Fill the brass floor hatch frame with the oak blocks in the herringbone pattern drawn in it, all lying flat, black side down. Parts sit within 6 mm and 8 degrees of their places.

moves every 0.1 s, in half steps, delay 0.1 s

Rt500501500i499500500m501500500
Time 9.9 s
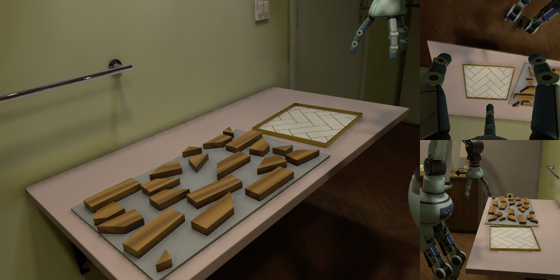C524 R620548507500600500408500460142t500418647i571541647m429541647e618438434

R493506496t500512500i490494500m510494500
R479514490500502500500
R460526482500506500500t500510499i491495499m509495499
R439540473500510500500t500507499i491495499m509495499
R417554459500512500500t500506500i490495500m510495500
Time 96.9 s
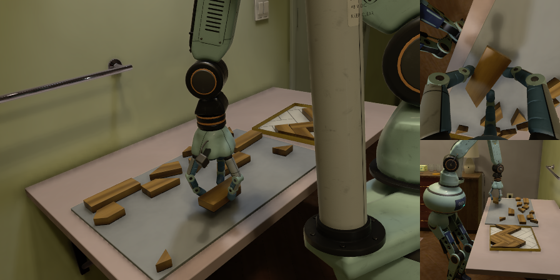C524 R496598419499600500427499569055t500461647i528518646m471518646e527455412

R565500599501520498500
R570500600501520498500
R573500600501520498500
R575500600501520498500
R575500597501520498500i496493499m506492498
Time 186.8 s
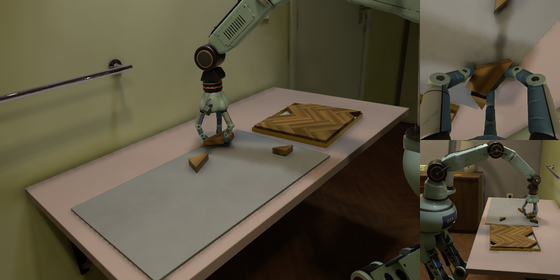C524 R497604510499600500427499568056t500461647i529519647m471518646e562492480

R526474522500526500500
R538486532498538499500
R548494540498548499500
R557500547500556500500
R563500552501562498500
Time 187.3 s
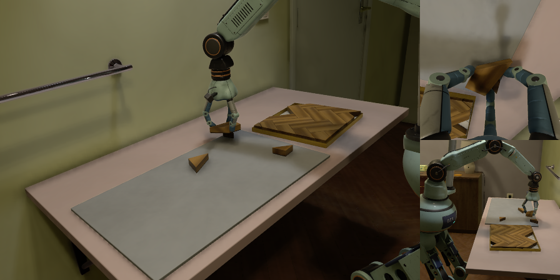C524 R505598517499600500449500586055t500461647i529519647m471518646e568486483

R565500554501564498500
R565500554500564500500
R563498555500564500500
R565500554501564498500
R565500554501564498500
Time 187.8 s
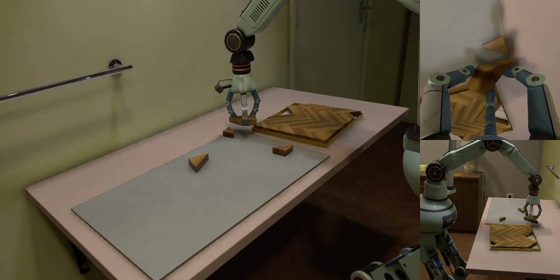C524 R520598530499600500500500600055t500461647i529519647m471518646e576481491

R565500554500564500500i493492498
R565498554500562500500
R565500554500562500500
R563500552501564498500
R565500554501564498500
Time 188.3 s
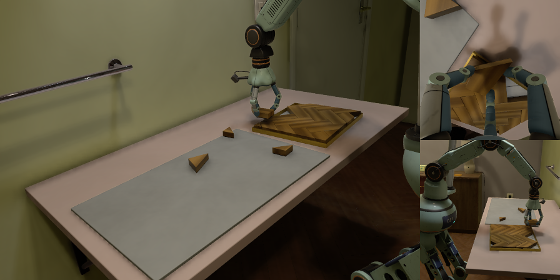C524 R539598546500600500561500579056t500461647i529518647m472518646e586480498

R565502554500564500500
R563506552500562500500
R558508549501556498500
R548510542501548498500
R537510531500538500500
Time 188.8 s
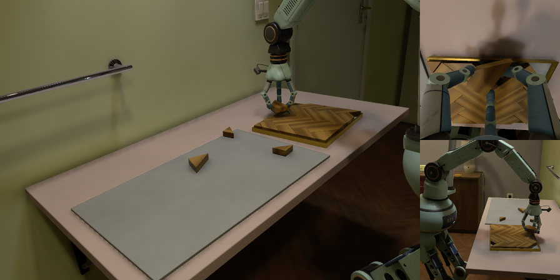C524 R556599561500600500595500532055t500461647i530518647m472518646e594481505

R529508524500530500500
R518506515503518500500
R509504508501508498500
R503502503500502500500
hold
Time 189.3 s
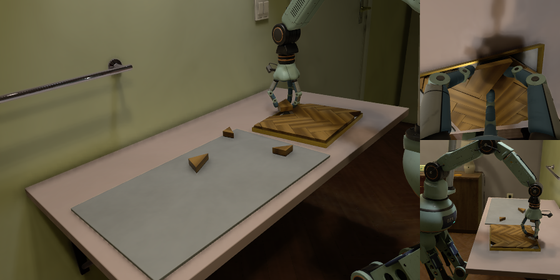C524 R563601566500600500600500508055t500461647i530518647m472518646e597483509

hold
hold
R500508500
R502518501499500502500
R502518501
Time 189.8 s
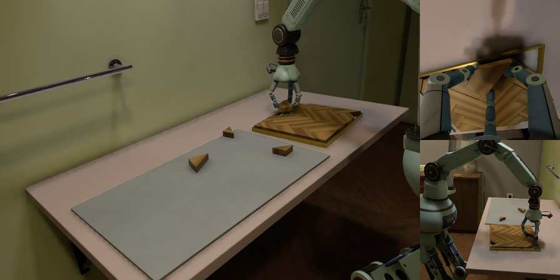C524 R563603567500600500600500508055t500461647i530518647m472518646e597484509

R501512498i493492497m505494498
R504506495
R505506494
R503504497499498494500
R498502499502498488500
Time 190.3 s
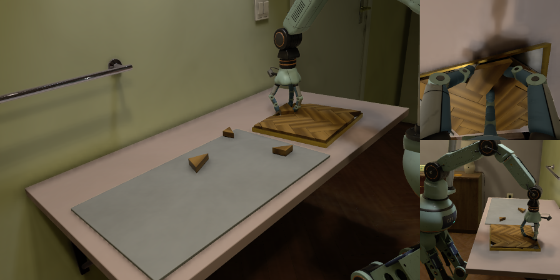C524 R564605566500600500600500508055t500461647i529518646m472518646e597485510

R494502501502500486500
R493502499501500483500
R496502499502500486500
hold
R500500500500500497500
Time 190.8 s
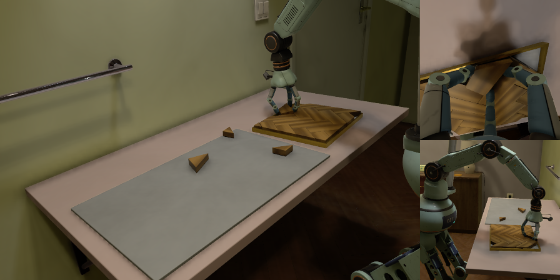C524 R563606566512599501599488509055t500461647i529518646m472517646e593489509

hold
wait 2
Rt500505499i497496499m502497499
R500500500500502500500t500501500i499500500m501500500
Rt500498500i502501500m498501500
R500498500t500496500i504502500m496502500
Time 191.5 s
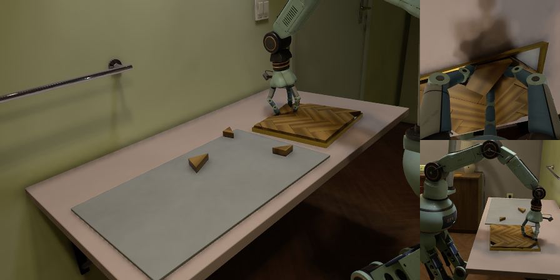C524 R563606566513599501599487508057t500460647i530519647m471518646e593489509

R500490500t500495500i507503500m493503500
R500478497500498500500t500497499
R491464490500492500500t500501499i503501500
R477458484499486502500
R458462473500476503500t500502500
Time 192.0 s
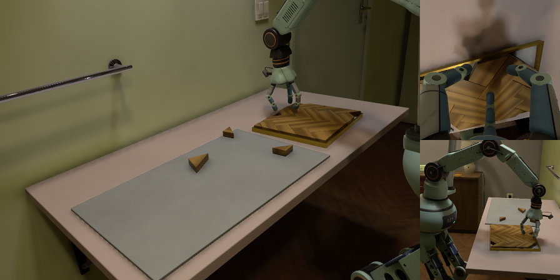C524 R563601565513599501599487511069t500456647i536522647m465521646e593486508

R438472459499466504500
R418484445498456506500
R403494435498446506500
R397502430496442505500
R397506430495442506500
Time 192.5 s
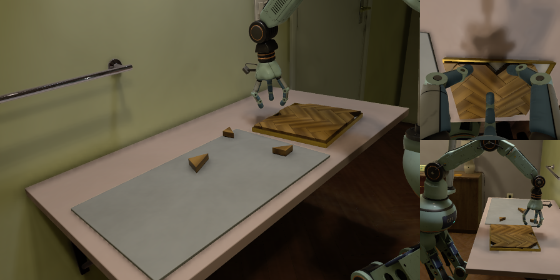C524 R547595555509600504592491539068t500458647i536522647m464521646e586480499

R399512431495444506500
R399514434495444506500
R408518439495448506500
R420518446495456506500
R438518459495466503500
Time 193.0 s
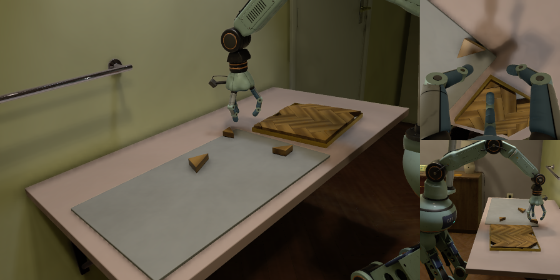C524 R517598534502600503555497583068t500458647i536521647m464521646e574486491

R453518469496474502500
R471514481499484502500
R485508490499492502500
hold
hold
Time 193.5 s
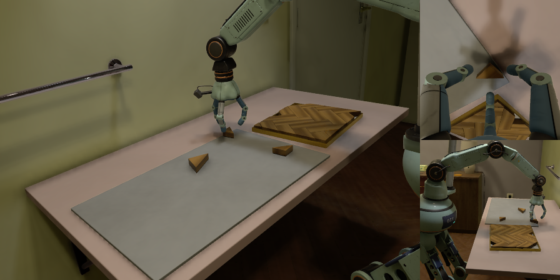C524 R506602527500600500536500593068t500458647i536521647m464521646e568492488

R499500502
hold
hold
R501518498t500506500i495497500m505497500
R501532498500498500500t500512500i490494500m510494500
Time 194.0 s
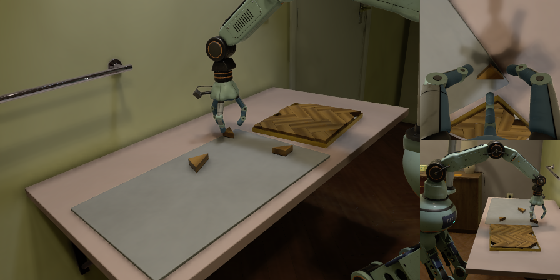C524 R505602527500600500536500593068t500458647i536521647m464521646e568492488

R502530501t500512500i490494500m510494500
R502516501t500512500i490494500m510494500
Rt500512500i490494500m510494500
R500502500t500512500i490494500m510494500
Rt500512500i489493500m510494500
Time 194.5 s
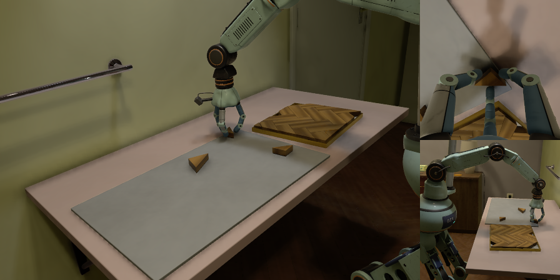C524 R506608526500600500535500594032t500477647i521513647m479512647e567496489

Rt500502499i497498499m502498499
Rt500504497i494496496m505497496
Rm506496496
Rm506497497
hold
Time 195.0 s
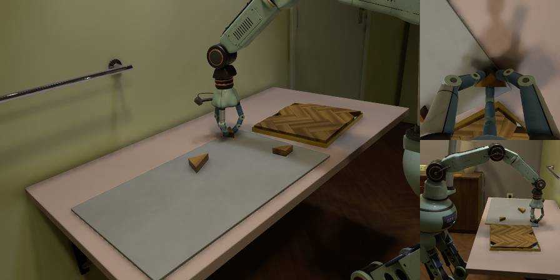C524 R506608527500600500535500594023t500481646i517510646m483510646e567496489

R500498500
R500490500
R501480498
R506468499500502500500
R514462502500504500500
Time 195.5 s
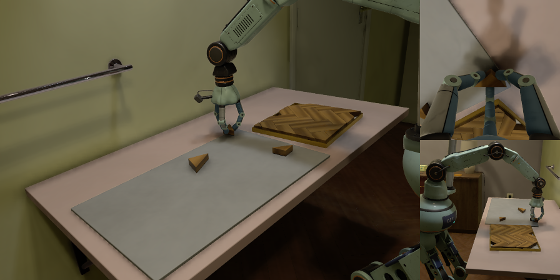C524 R506605526500600500535500594023t500482646i517510646m483510646e567494489

R532464506500506500500
R550474508498510499500
R571486512498516499500
R589494514500520500500
R608498517500524500500
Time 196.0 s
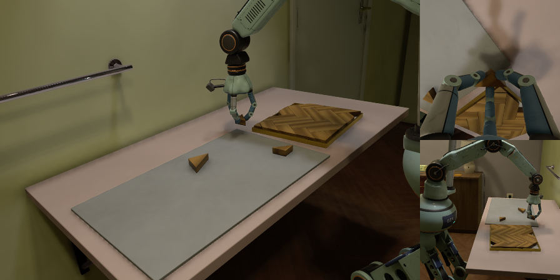C524 R516598528500600499543501590023t500482646i517510646m483510646e574483489

R618500518500526500500
R620500519500528500500
R620498519500528497500
R620498519500526497500
R621500520498526499500
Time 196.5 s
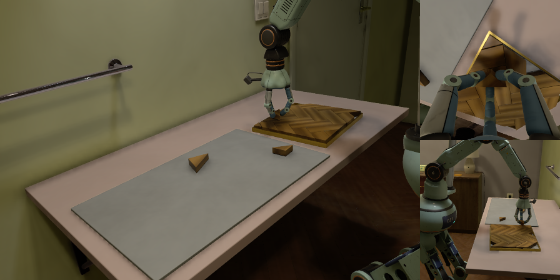C524 R551598534499600500565500576023t500482646i517510646m483510646e589470493

R621500520500528500500
R620500519501528498500
R618500518500526497500
R618500518498526499500
R621502520500526500500
